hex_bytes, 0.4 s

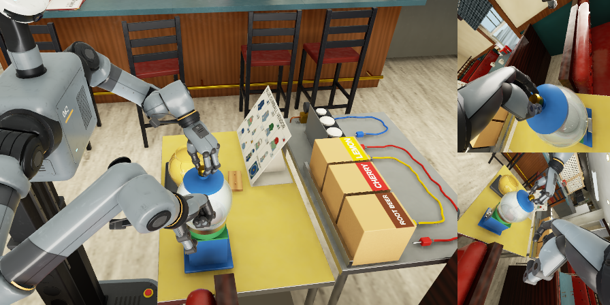R -59 609 473, 32 94 -8, 20 1 98, 27, tips 17 16 107, 27 76 109, 6 44 75, -13 40 67. L -71 673 761, 1 100 -1, -75 1 66, 19, tips 17 -29 123, 25 -65 124, 6 -65 124, -14 -43 57. Base. Camera 1077, 0 63 78, 100 -1 0

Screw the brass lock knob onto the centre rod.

800800800800800800B6F8008008008008008008008008008008008007EE80480A7E47FDCF4F48800800800800800800800800800800800800800800800
